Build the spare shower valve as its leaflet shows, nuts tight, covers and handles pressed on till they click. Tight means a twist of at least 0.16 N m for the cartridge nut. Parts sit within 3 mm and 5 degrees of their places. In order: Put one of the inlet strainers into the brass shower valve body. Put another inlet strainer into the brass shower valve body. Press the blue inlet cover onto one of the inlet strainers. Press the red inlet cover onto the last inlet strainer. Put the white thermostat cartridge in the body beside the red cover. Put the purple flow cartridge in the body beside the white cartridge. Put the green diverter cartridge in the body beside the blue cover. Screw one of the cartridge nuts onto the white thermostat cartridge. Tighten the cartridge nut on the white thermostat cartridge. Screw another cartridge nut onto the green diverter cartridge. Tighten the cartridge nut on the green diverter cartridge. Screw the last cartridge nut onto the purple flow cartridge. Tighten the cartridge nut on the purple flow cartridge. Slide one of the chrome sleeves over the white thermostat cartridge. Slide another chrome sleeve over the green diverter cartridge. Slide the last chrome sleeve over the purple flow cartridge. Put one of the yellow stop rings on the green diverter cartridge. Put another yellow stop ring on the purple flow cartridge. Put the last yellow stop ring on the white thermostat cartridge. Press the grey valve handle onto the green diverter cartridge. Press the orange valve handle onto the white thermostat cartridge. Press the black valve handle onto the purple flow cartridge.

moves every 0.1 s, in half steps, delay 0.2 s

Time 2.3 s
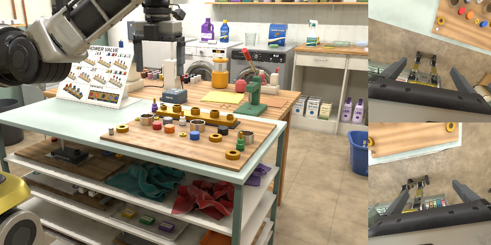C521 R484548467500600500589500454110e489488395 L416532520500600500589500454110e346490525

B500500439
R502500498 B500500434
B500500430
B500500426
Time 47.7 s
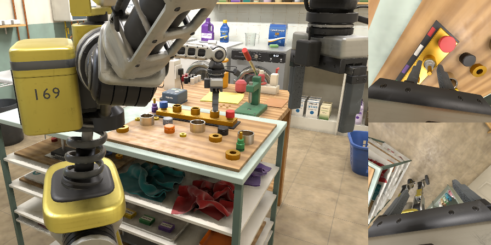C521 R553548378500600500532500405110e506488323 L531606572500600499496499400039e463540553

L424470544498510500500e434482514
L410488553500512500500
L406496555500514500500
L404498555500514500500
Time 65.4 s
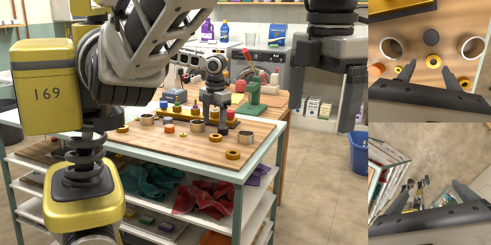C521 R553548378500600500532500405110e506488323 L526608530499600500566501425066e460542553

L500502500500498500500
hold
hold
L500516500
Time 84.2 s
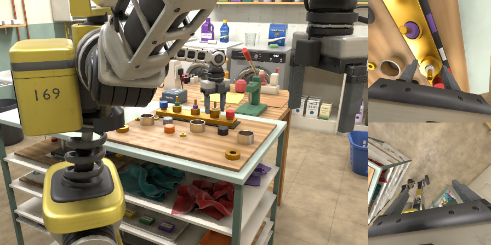C521 R552548378500600500532500405110e506488323 L531609572500600500589500546059e463542552

L498500500500500500460
L498500500500500500460
L500500500500500500490
L500500500500518500490
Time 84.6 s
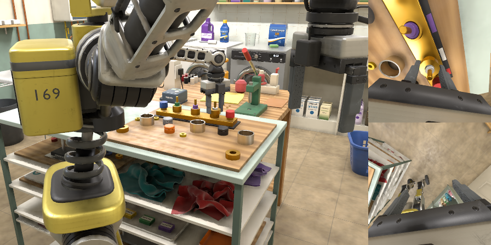C521 R553548378500600500532500405110e506488323 L531609572500600500589500546046e463542552

L500500500500560500490
L500500500500596500500
L498500500500610500500
L498500500500612500500
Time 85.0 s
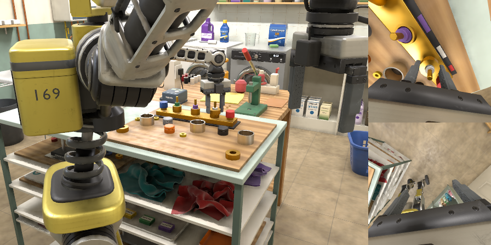C521 R553548378500600500532500405110e506488323 L531609572500600500598500519046e463542552

L498500500500614500500
L500500500500614500500e502492500
L500500500500612500500
L498500500500612500500
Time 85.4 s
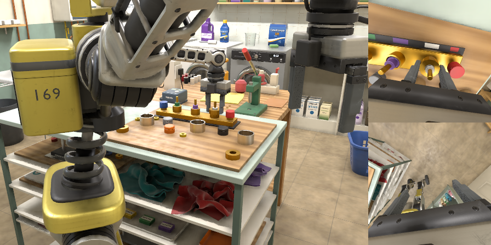C521 R553548378500600500532500405110e506488323 L531610572500600500580500440046e463543552

L498500500500614500500
L498500500500614500500
L498500500500612500500
L498500500500612500500
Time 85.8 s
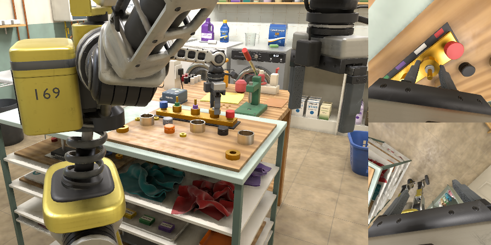C521 R553548378500600500532500405110e506488323 L531610572500600500510500400046e463542552

L498500500500612500500e496494500
L498500500500614500500
L498500500500614500500
L498500500500612500500
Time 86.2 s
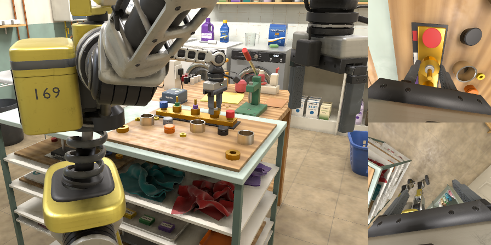C521 R553548378500600500532500405110e506488323 L531610572500600500433500425046e463542552

L498500500500612500500e500492502
L498500500500614500500
L498500500500614500500
L500500500500612500500
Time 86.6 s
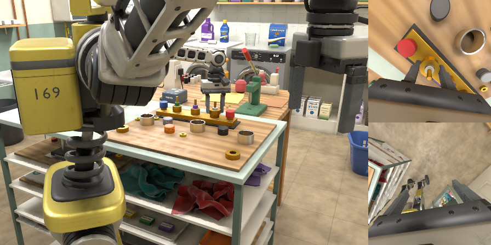C521 R553548378500600500532500405110e506488323 L531610572500600500400500499046e463541552

L500500500500612500500
L500500500500596500500
L498500500500554500500
hold
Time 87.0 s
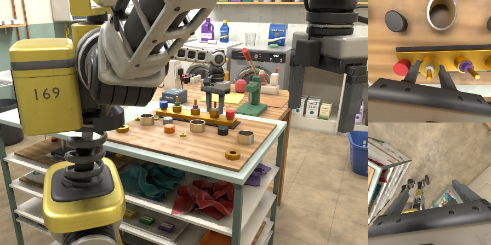C521 R553548378500600500532500405110e506488323 L531610572500600500431500572046e463541552

hold
L500500500500500500514
L500500500500500500513
L500500500500496498500
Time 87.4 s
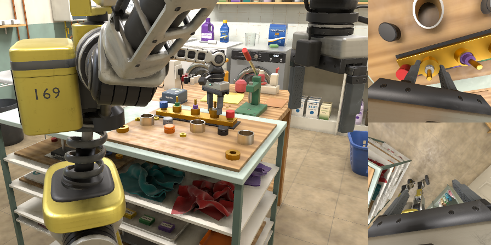C521 R553548378500600500532500405110e506488323 L531610572500600500443500582051e463542552

L500500500500464498500
L500500500500422500500e500498500
L500500500498400500500
L502500500500394500500
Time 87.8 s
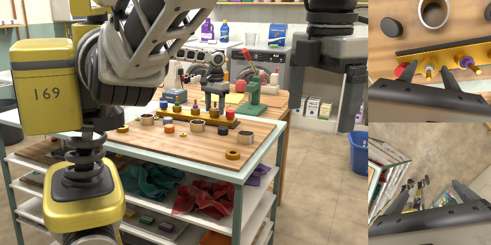C521 R552548378500600500532500405110e506488323 L531610572500600500429500570059e462542552

L500500500500394500500e500500500
L500500498500394500500
L500500500500394500500
L500500500498394500500e500498500
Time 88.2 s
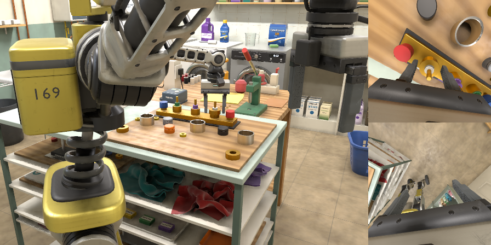C521 R553548378500600500532500405110e506488323 L531610572500600500400500500059e463542552

L500500500498394500500
L500498500500392500500
L500500500500392500500
L500500500500394500500
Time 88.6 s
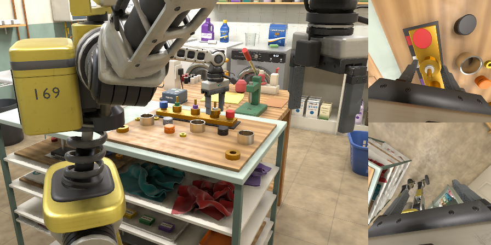C521 R552548378500600500532500405110e506488323 L531610572500600500429500429059e463542552

L500500500500394500500e500498500
L500500500498394500500
L500500500498394500500
L500500500500394500500
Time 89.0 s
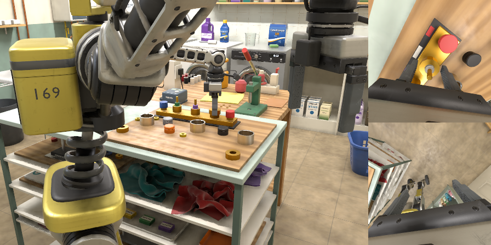C521 R553548378500600500532500405110e506488323 L531610572500600500500500400059e463542552

L500500500500394502500e504496500
L500500500500394500500
L500500500500394500500
L498500500498392500500
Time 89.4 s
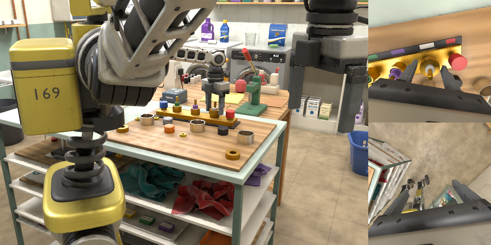C521 R552548378500600500532500405110e506488323 L531610572500600500571500429059e463542552

L500500500500392500500
L500500500500394500500e498498500
L500500500500394500500
L500500500500396500500
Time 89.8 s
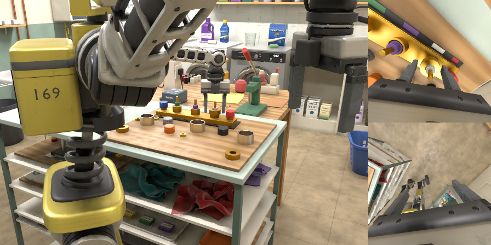C521 R552548378500600500532500405110e506488323 L531610572500600500600500500059e463543552

L500502500500430500500
L500500500500470500500
hold
hold
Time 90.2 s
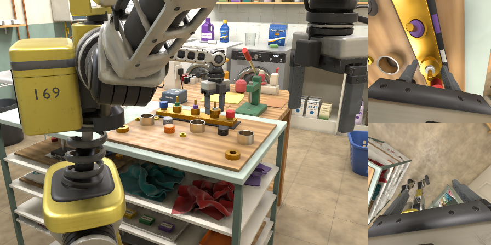C521 R553548378500600500532500405110e506488323 L531610572500600500582500557059e463543552

L502500500500502500480
hold
hold
hold
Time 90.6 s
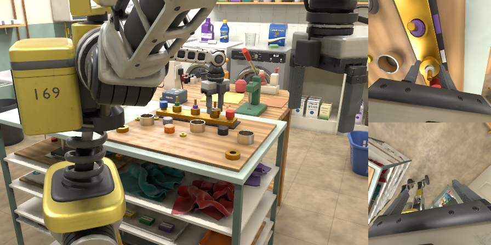C521 R552548378500600500532500405110e506488323 L531610572500600500582500558046e463543552

L500500500500502500492
L500500500500536498500
L500500500500582498500
L500500498500606500500e498494500
L500500498500610500500
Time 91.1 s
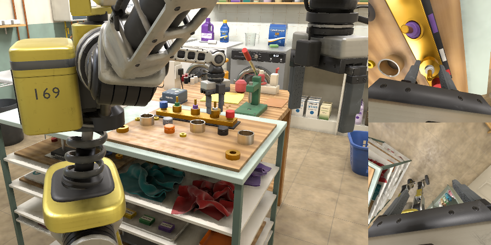C521 R553548378500600500532500405110e506488323 L531610572500600500591500542046e463543552

L500500498500612500500
L500500498500612500500
L498500498500612498500
L498500498500612498500e500494504
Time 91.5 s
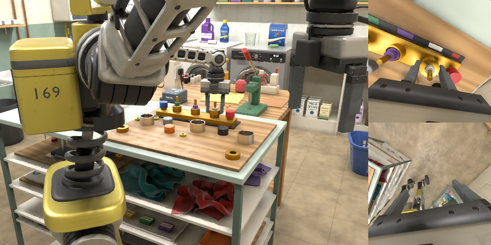C521 R553548378500600500532500405110e506488323 L531610572500600500593500462046e463543552

L498500500500612500500
L498500500500612500500
L498500500500612500500
L498500500500610500500
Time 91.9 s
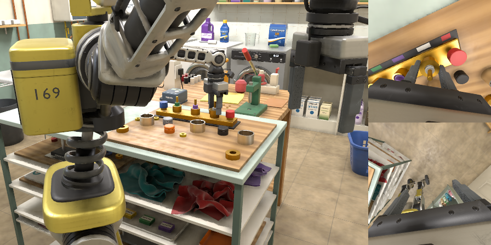C521 R553548378500600500532500405110e506488323 L531610572500600500535500406046e463542552

L498500500500610500500e502492502
L498500500500612500500
L498500500500612500500
L498500500500612500500
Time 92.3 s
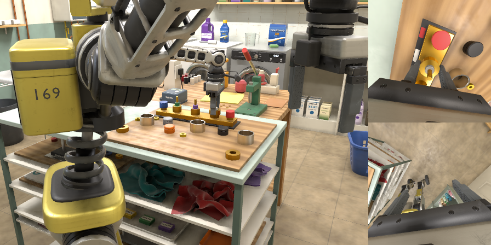C521 R553548378500600500532500405110e506488323 L531610572500600500456500410046e463542552

L498500500500612500500
L498500500500610500500
L498500500500596500500
L498500500500578500500e498496500
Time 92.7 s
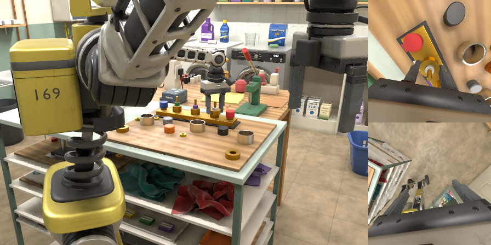C521 R553548378500600500532500405110e506488323 L531610572500600500404500471046e463542552

L500500500500562500500
L500500500500550500500
L500500500500540500500
L500500500500532500500
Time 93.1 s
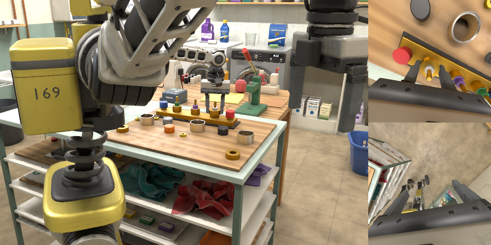C521 R553548378500600500532500405110e506488323 L531610572500600500403500525046e463542552

L500500500500524500500
hold
hold
L498500500500504500519
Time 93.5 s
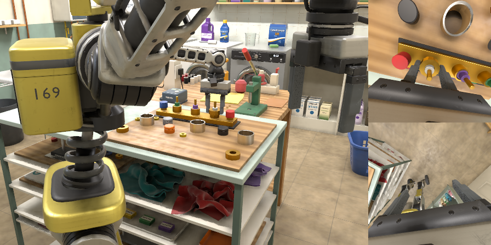C521 R553548378500600500532500405110e506488323 L531610572500600500409500542047e463542552

hold
hold
hold
L502498500
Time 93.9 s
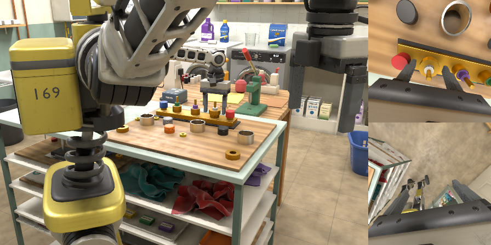C521 R552548378500600500532500405110e506488323 L531610572500600500410500543066e463542552

L500482500
L500460500
L492436498500492498500
L480420494500484500500e468466512
L450436488500464500500e438470516
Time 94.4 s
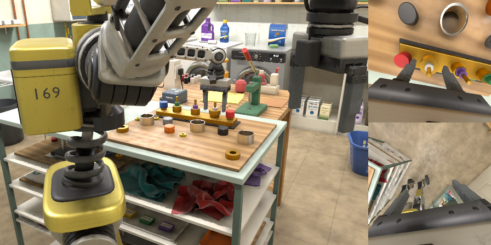C521 R553548378500600500532500405110e506488323 L531606572500600500410500543066e462540553

L418468480500444500500e408482517
L396494477498430500500e392486513
L392506475498424502500
L392512475498418502500
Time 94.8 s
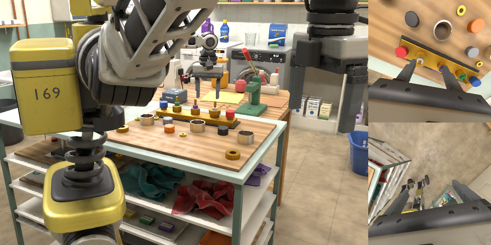C521 R553548378500600500532500405110e506488323 L521593570501600501402501520066e450535556

L392514475498416500500
L394518475498414500500
L394520475498412502500
L394522475498412502500
